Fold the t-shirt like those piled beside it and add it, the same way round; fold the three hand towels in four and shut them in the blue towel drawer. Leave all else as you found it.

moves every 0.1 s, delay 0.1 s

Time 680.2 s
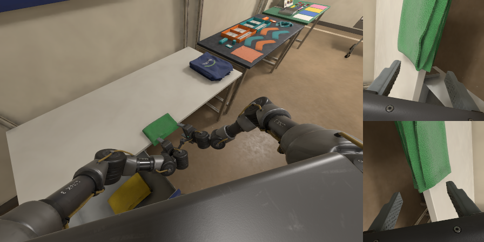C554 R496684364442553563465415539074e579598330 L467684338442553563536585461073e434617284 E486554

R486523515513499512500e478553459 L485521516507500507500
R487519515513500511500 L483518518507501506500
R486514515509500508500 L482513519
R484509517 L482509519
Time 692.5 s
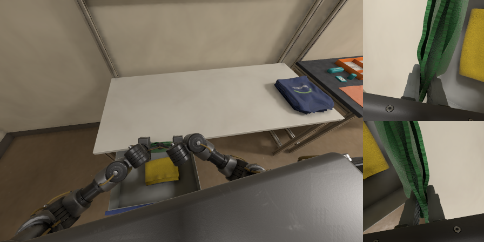C554 R495665329498581559496441581013e560638281 L455665327497581559503559419012e398631245 E486554

B500500524
R502500500 L502499501 B500500511
R502500500
hold
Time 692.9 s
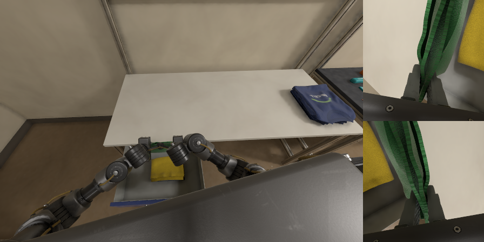C554 R495665329498581559496441581013e561638281 L455665327497581559503559419012e398631245 E486554

hold
hold
hold
hold
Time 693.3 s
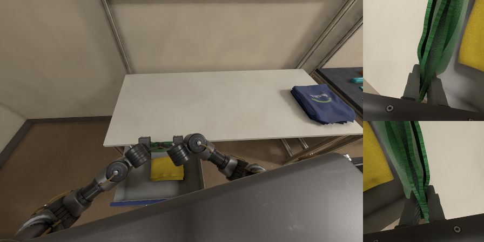C554 R495665329497581559496441581013e561638281 L455665327497581559503559419012e398631245 E486554

R500502500 L500502500
R500504500 L500504500
R499508501499499500500 L499508500499499500500
R499512501498499500500 L499512500498499500500
